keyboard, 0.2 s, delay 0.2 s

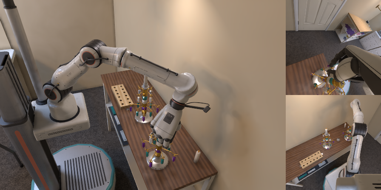R 136 711 582, 4 97 22, -60 20 -78, 0, tips 29 51 177, 31 83 178, 7 57 91, -14 54 84, -30 53 77. Base. Camera 945, 2 60 80, 100 -3 0

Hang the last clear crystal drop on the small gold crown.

> a2 f5 w5
